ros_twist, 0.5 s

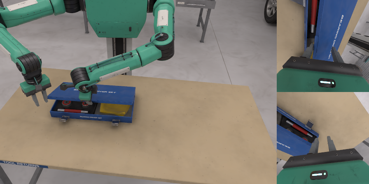R 562 -335 157, 0 0 -100, 66 -75 0, 30. L 499 -119 136, -48 4 -88, -87 8 48, 62. Base. Camera 1338 65 876, -76 4 -65, 3 100 3

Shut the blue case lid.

right_twist: {linear: {x: 0.000, y: 0.000, z: 0.000}, angular: {x: 0.00, y: 0.00, z: 0.00}}
right_gripper: {position: 0.030}
left_twist: {linear: {x: 0.031, y: -0.004, z: -0.080}, angular: {x: 0.00, y: 0.04, z: 0.00}}
left_gripper: {position: 0.062}
cmd_vel: {linear: {x: 0.000, y: 0.000}, angular: {z: 0.000}}
